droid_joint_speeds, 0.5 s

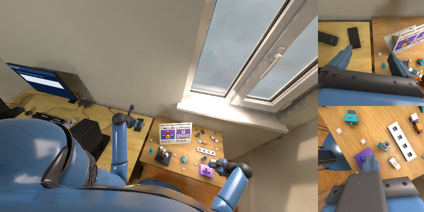R joints 35 -6 93 29 -95 -103, 379 -290 843, 18 47 -86, 93 -35 0, 3. L joints 20 -5 128 16 -95 153, 466 291 1039, 51 -11 -85, -21 -98 -1, 94. Torso joints 788. Base. Camera 105 22 1711, 63 18 -76, 28 -96 0

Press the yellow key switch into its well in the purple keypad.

[0.02, 0.08, -0.32, -0.07, -0.14, -0.67, 1.00, 0.00, 0.00, 0.00, 0.00, 0.00, 0.00, 0.00, 0.000, 0.000, 0.000, 0.000]
